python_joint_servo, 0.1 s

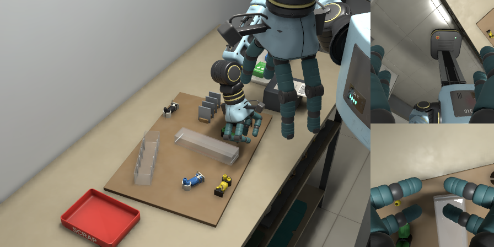R joints 58 98 -99 125 95 -58 -16, 229 -327 80, -22 33 -92, 82 57 1, 21, tips 19 -18 109, 19 20 109, -19 20 109, -19 -20 109. L joints 155 10 -147 47 -23 115 -72, 462 196 634, 0 0 -100, 0 -100 0, 112, tips 19 66 131, 19 -66 131, -19 -66 131, -19 66 131. Torso joints 777. Base. Camera 766 705 1040, -25 -75 -61, -95 32 0
right.servo_j([1.014, 1.711, -1.726, 2.185, 1.657, -1.013, -0.282])
right.gripper.move(0.021)
right.move_thumb(0.019, -0.018, 0.109)
right.move_index(0.019, 0.020, 0.109)
right.move_middle(-0.019, 0.020, 0.109)
right.move_ring(-0.019, -0.020, 0.109)
left.servo_j([2.713, 0.174, -2.557, 0.816, -0.409, 2.008, -1.260])
left.gripper.move(0.112)
left.move_thumb(0.019, 0.066, 0.131)
left.move_index(0.019, -0.066, 0.131)
left.move_middle(-0.019, -0.066, 0.131)
left.move_ring(-0.019, 0.066, 0.131)
torso.move(0.777)
base.move(0.000, 0.000, 0.000)

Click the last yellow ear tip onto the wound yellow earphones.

right.servo_j([1.002, 1.840, -1.830, 2.128, 1.738, -0.950, -0.479])
right.gripper.move(0.019)
right.move_thumb(0.019, -0.016, 0.108)
right.move_index(0.019, 0.017, 0.108)
right.move_middle(-0.019, 0.017, 0.109)
right.move_ring(-0.019, -0.017, 0.108)
left.servo_j([2.710, 0.172, -2.558, 0.811, -0.410, 2.009, -1.261])
